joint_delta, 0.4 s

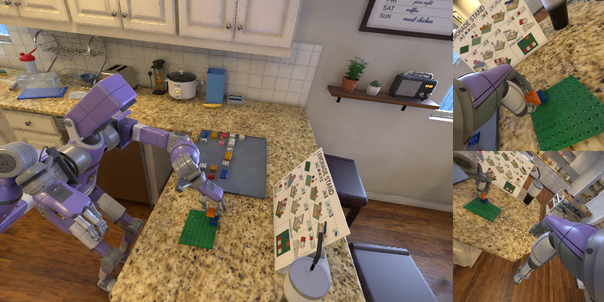R joints 140 80 -52 119 -84 108 -142, 382 -334 245, 0 0 -100, 100 0 0, 96, tips 15 -12 123, 21 106 124, 4 106 125, -13 107 122. L joints 117 6 -67 73 43 -96 64, 643 -38 66, 0 0 -100, -99 -14 0, 25, tips 15 -27 124, 24 -67 125, 6 -67 125, -11 -43 55. Torso joints 338. Base. Camera 811 -610 782, -18 79 -58, 96 27 8

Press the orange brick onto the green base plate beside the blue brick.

R500500500500500499500500 L560372420294547597501485t504464485i498518494m499518492r500500500 B500500500
